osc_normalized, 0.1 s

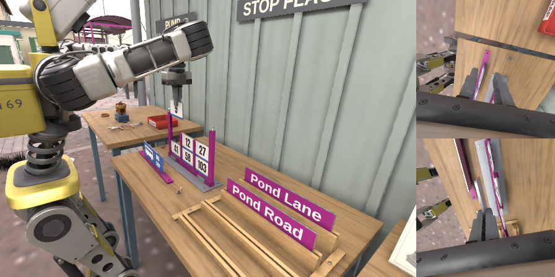R 428 -14 317, 0 -1 -100, 100 -2 0, 3. L 357 307 302, 0 0 -100, 100 -2 0, 30. Base. Camera -18 -779 493, 58 73 -35, 79 -61 3

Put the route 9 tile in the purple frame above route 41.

[0.030, 0.130, 0.030, 0.000, 0.000, 0.000, 1.00, 0.000, 0.000, 0.000, 0.000, 0.000, 0.000, 0.46, 0.000, 0.000, 0.000]
